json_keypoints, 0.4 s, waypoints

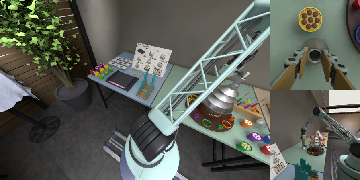R -322 -797 813, 0 0 -100, 61 80 0, 36. Base. Camera 21 141 1443, 35 -59 -73, -86 -51 0
{"arm": {"points": [-321.6, -797.2, 932.6, -338.4, -818.8, 812.5, -304.7, -774.5, 812.7]}, "base": [0.0, 0.0, 0.000]}

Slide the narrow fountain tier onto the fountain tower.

{"arm": {"points": [-309.0, -748.6, 1069.8, -323.7, -767.5, 949.9, -294.6, -730.0, 949.8]}}
